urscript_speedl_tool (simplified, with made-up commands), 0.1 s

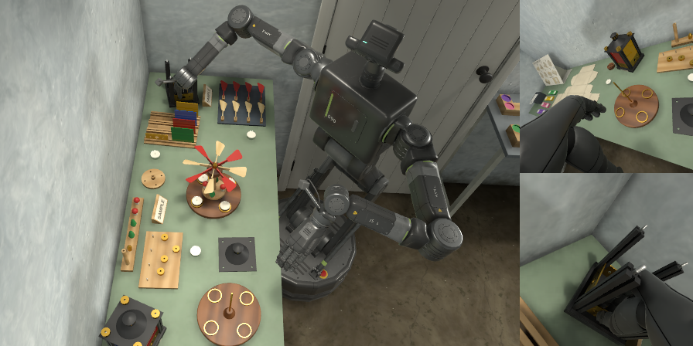R -199 1464 1420, 0 100 0, -26 1 97, 0, tips 15 40 125, 21 53 126, 4 54 125, -12 53 122, -28 50 109. L 226 1235 600, 0 100 0, 74 0 68, 96, tips 15 12 123, 21 -106 124, 4 -106 125, -13 -107 122, -28 -104 102. Base. Camera 1521, 8 81 57, 99 -10 0

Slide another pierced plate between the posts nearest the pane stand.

right: speedl(in_tool([-0.001, 0.000, 0.019, 0.00, 0.00, 0.00]), a=5)
right: rq_move(255)
right: set_thumb([0.000, -0.065, 0.020])
right: set_index([0.005, 0.051, 0.016])
right: set_middle([-0.001, 0.014, 0.006])
right: set_ring([0.002, 0.027, 0.009])
right: set_little([0.000, 0.000, 0.000])
left: speedl(in_tool([0.000, 0.000, 0.000, 0.00, 0.00, 0.00]), a=5)
left: rq_move(0)
left: set_thumb([0.000, 0.000, 0.000])
left: set_index([0.000, 0.000, 0.000])
left: set_middle([0.000, 0.000, 0.000])
left: set_ring([0.000, 0.000, 0.000])
left: set_little([0.000, 0.000, 0.000])
set_base([0.000, 0.000, 0.00])
